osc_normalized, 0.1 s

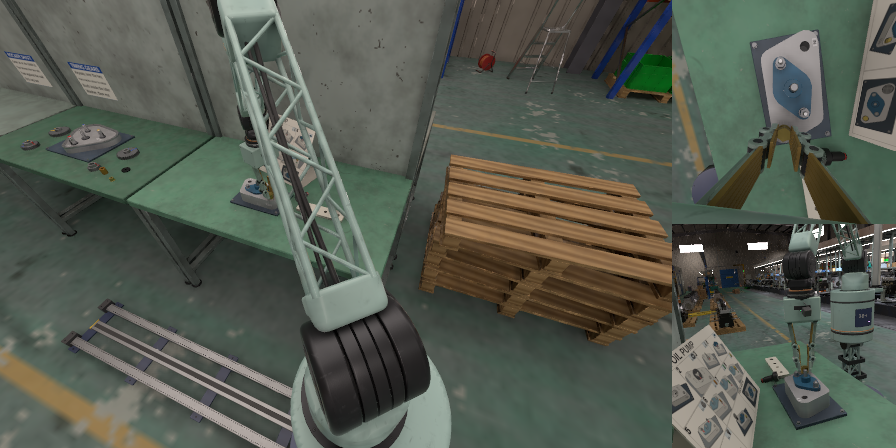R 640 -620 97, 0 0 -100, -29 -96 0, 23. Base. Camera 11 135 859, 27 -64 -72, -92 -38 0

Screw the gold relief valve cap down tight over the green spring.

[0.005, 0.001, -0.001, 0.000, 0.001, -0.142, 0.63, 0.000, 0.000, 0.000]
